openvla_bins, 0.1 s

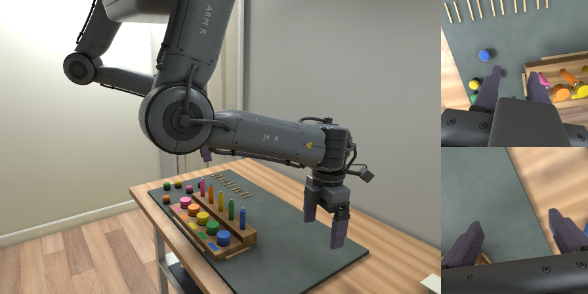R 236 190 679, 3 94 33, 29 31 -91, 94. L -51 31 1025, 16 93 34, 24 29 -92, 41. Base. Camera 527, -1 -95 -32

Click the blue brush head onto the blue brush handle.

128 128 128 128 128 128 254 122 130 144 126 122 135 110 128 128 128
